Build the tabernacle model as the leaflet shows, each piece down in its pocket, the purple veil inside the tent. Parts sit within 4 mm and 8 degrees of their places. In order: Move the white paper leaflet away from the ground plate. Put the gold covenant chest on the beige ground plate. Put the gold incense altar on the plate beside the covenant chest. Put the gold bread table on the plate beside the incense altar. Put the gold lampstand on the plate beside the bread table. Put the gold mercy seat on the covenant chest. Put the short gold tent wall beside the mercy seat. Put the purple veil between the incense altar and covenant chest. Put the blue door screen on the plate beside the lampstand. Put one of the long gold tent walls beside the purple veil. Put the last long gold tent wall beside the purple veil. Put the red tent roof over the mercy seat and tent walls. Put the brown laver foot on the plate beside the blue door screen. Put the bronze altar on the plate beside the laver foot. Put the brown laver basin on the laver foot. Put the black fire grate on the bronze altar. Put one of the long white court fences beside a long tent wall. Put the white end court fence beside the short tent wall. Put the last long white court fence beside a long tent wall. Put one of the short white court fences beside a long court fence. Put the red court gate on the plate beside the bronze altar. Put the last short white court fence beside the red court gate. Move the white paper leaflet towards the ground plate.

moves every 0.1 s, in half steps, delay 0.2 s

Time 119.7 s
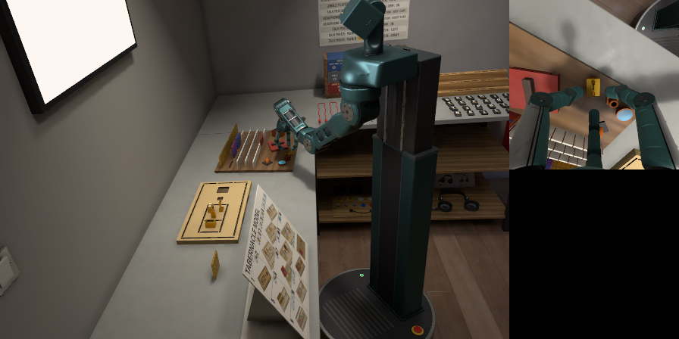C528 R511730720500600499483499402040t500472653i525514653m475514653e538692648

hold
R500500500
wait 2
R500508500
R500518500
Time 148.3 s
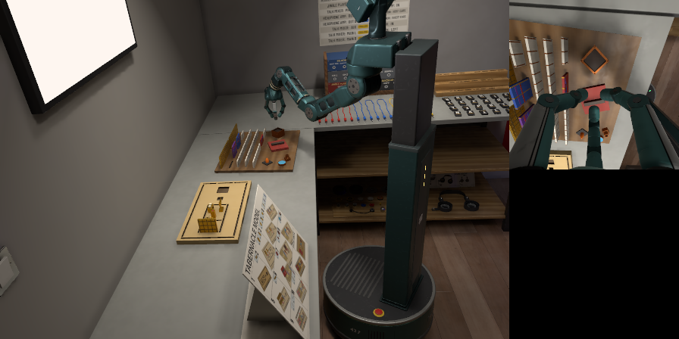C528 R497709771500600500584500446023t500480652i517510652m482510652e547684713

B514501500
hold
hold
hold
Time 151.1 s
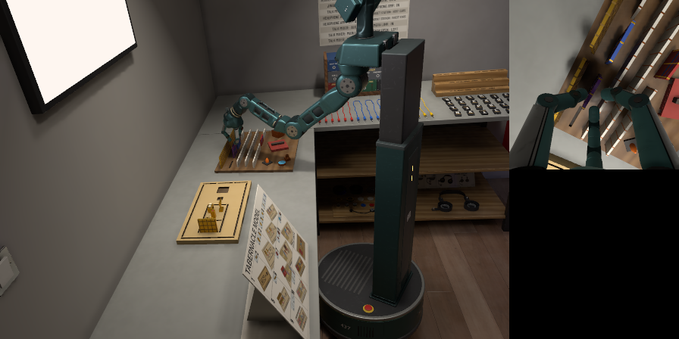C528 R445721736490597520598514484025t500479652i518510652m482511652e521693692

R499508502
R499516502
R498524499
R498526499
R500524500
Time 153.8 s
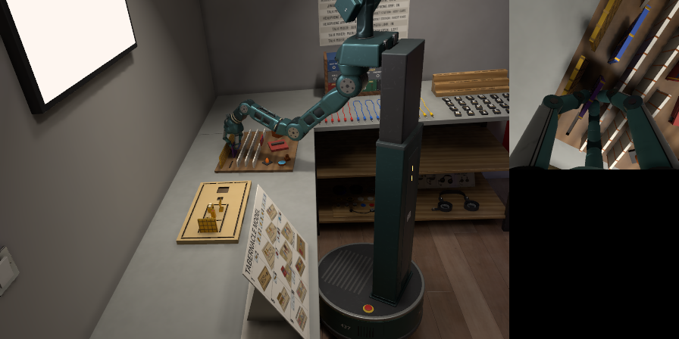C528 R445729736490598519598513484009t500485653i512507652m492504653e522695691

R500498500
Ri495497497
hold
hold
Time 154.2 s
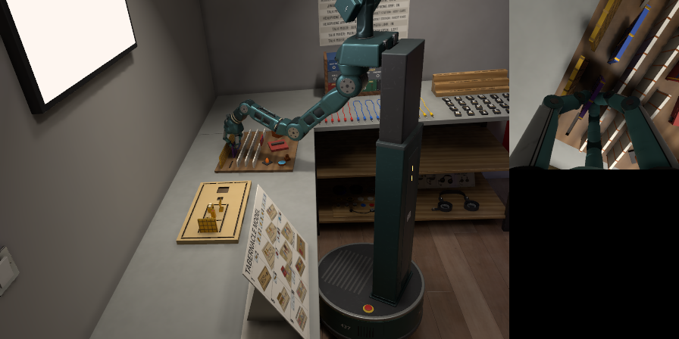C528 R445729736490598519598513484003t500486653i507504649m493504652e522695691

R500494500
R500486500
R500480500
R500476500
R500478500
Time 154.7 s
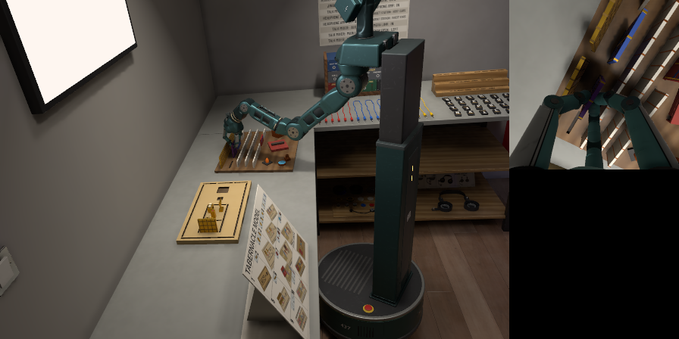C528 R445727736490598519598514484003t500486653i507504649m493504652e522695691

R500482500
R500486500
R500490500
hold
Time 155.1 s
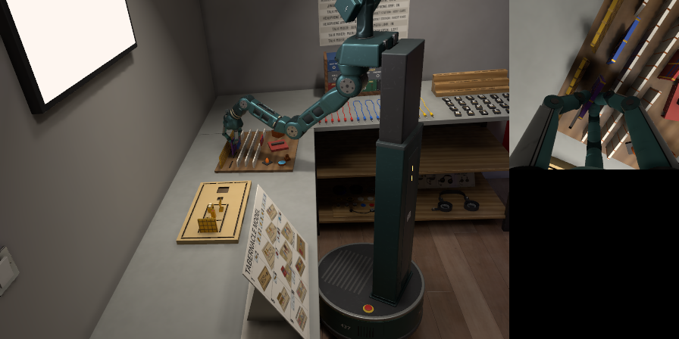C528 R444723736490598519598514484003t500486653i507504649m493504652e521693692

hold
hold
E509500
E533500
E565500
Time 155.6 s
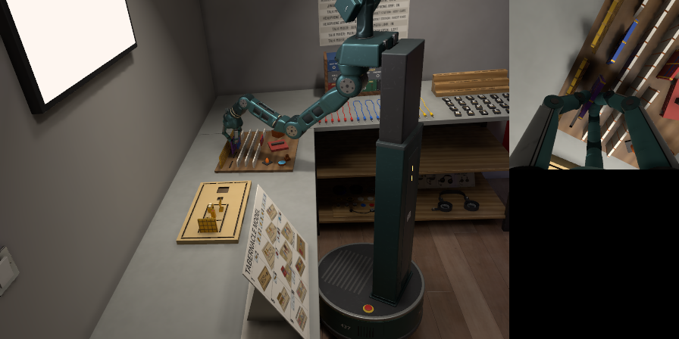C528 R444722736490598519598514484003t500486653i507504649m493504652e521693692

E592500
E603500
E593500
E564500
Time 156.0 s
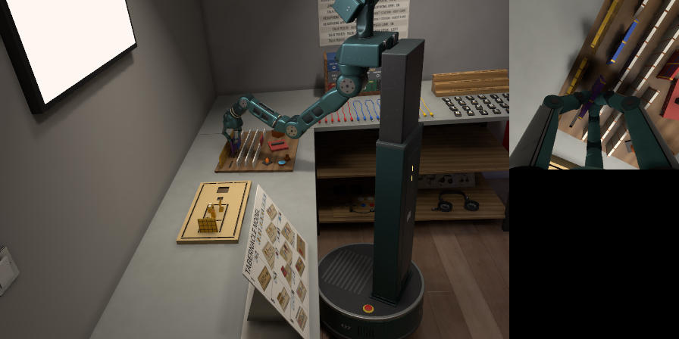C528 R444722736490598519598514484003t500486653i507504649m493504652e521693692

hold
hold
hold
hold
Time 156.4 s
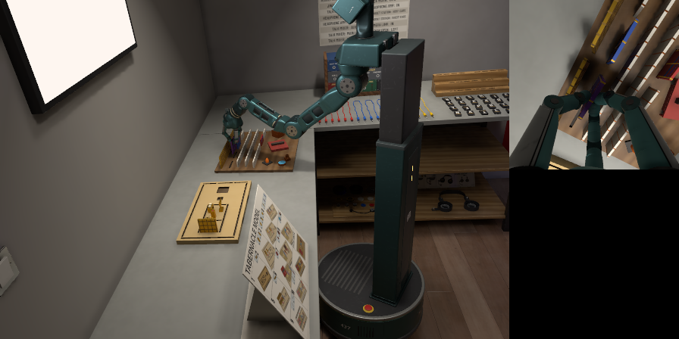C528 R444722736490598519598513484003t500486653i507504649m493504652e521693692

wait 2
R501490497500498500500
R498480489500494500500
R494464466500484500500
R492454440500474500500
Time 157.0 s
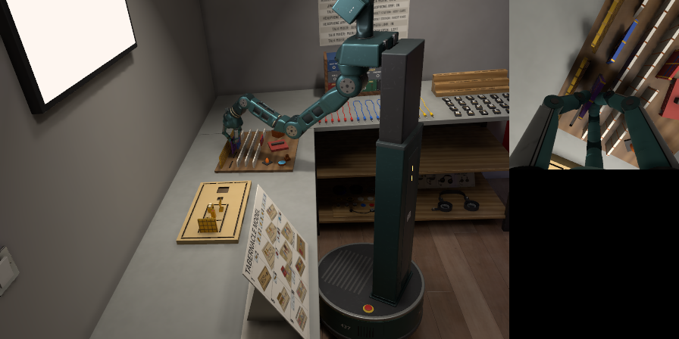C528 R445721736490598519598513485003t500486653i507504649m493504652e521693692

R488456417498466501500
R486464401497464499500
R487470394498464497500
R486474392499462498500
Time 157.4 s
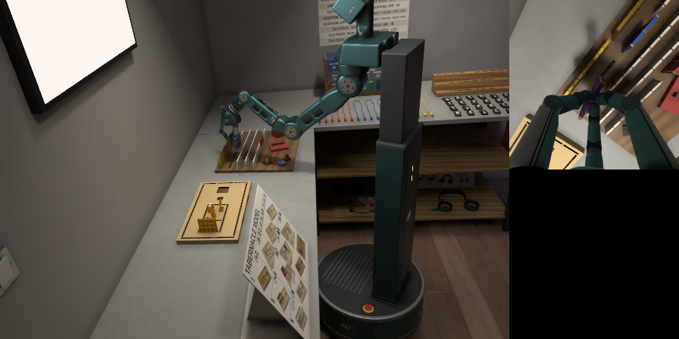C528 R442712721485598516599514505003t500486653i507504649m493504652e519693689

R486478392497462499500
R488480393496464498500
R487480391498464497500
R486482392499464498500
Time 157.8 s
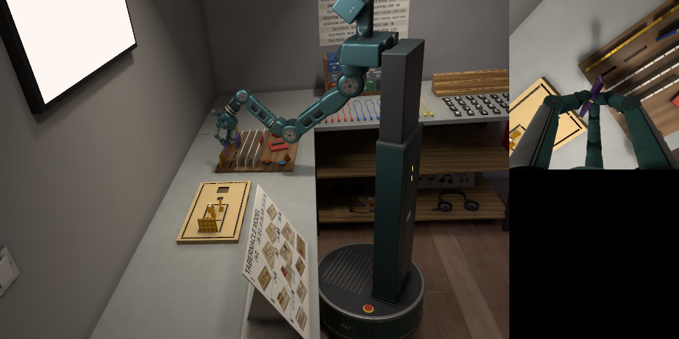C528 R439707698483598511594513532003t500486653i507504649m493504652e516693681

R486482392500462500500
R487482391499462498500
R490484392499464498500
R488484393498464501500
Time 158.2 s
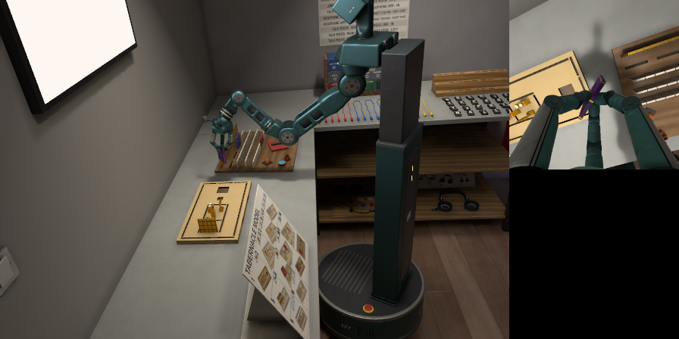C528 R436703674481598506581512557003t500486653i507504649m493504652e512691673

R489484390498462501500
R490484392500462500500
R488484393500464500500
R487484391498464501500
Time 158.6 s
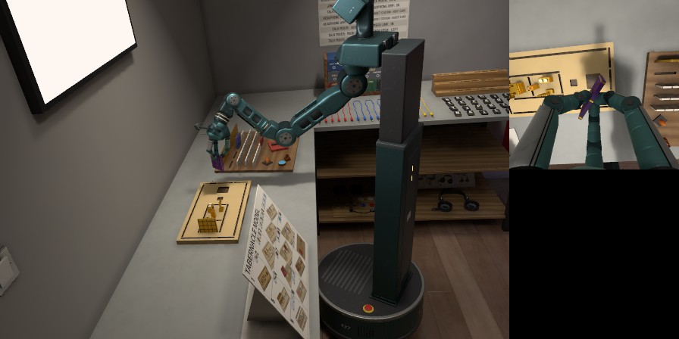C528 R434699650481598501563512577003t500486653i507504649m493504652e508687663

R489484390498464501500
R490484392498464501500
R490484392498464501500
R490484392499464503500
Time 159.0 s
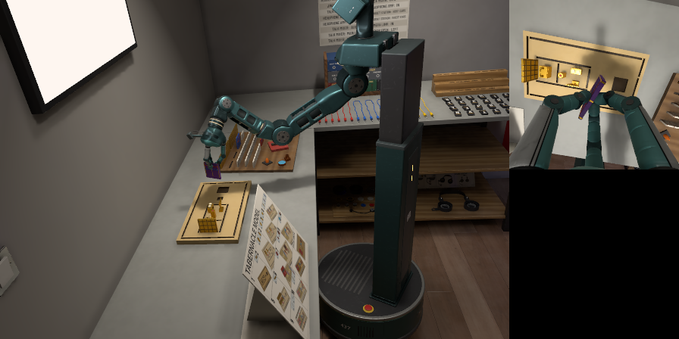C528 R431696626481598495539512591003t500486653i507504649m493504652e504680653

R492486403499468503500
R492490419499474503500
R494494443499482503500
R498496464498488501500
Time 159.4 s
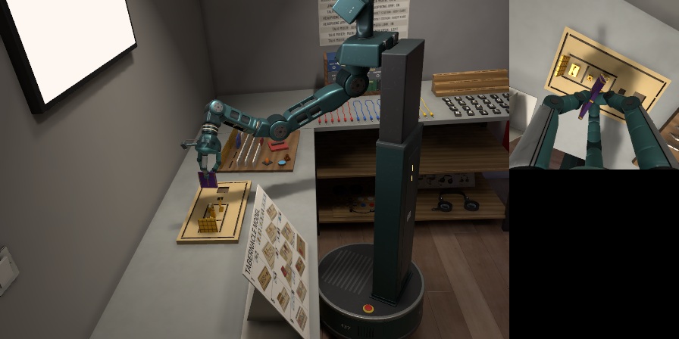C528 R429693604482598491515512598003t500486653i507504649m493504652e500669642

R499498482
R499500494498498501500
hold
hold
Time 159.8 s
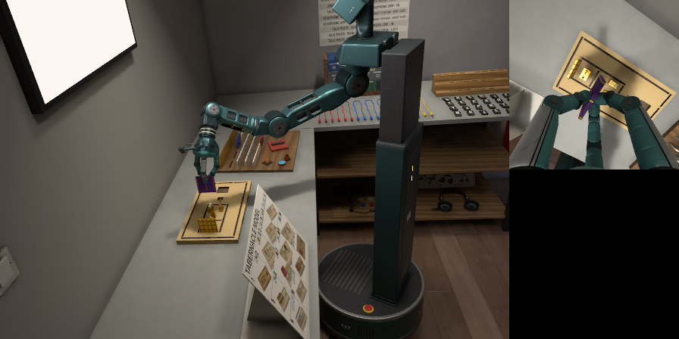C528 R429693597482598489508512599003t500486653i507504649m493504652e499663638

R500498500500500500500
hold
hold
hold
R501508502e500508500
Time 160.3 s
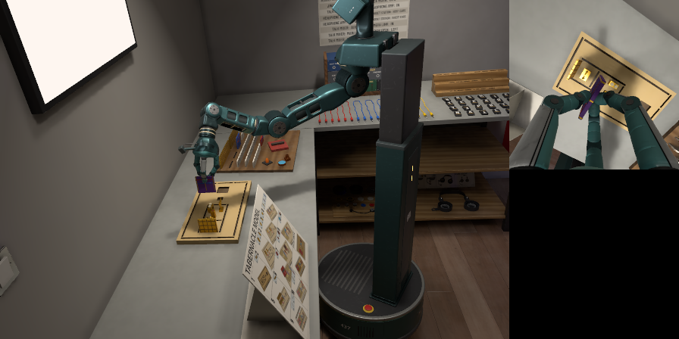C528 R428693597482598489507513599003t500486653i507504649m493504652e499663638

R501522502e500522500
R500536500e500534500
R500546500e500542500
R500546500e500542500
R500542500e500540500
